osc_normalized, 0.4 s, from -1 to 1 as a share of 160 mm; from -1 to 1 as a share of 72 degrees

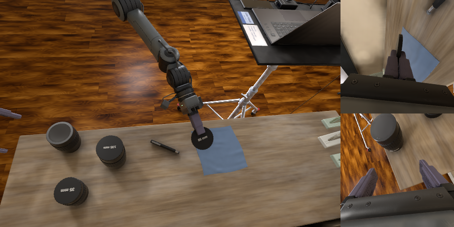R 525 -78 966, -1 63 -77, 95 -23 -20, 94. L 557 518 930, 85 30 -42, -45 0 -90, 7. Camera 813 312 1515, -49 16 -86, 14 98 10

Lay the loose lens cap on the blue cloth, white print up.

[0.000, 0.000, 0.000, 0.000, 0.000, 0.000, -1.00, 0.105, 0.421, -0.158, -0.127, 0.079, 0.095, 1.00]
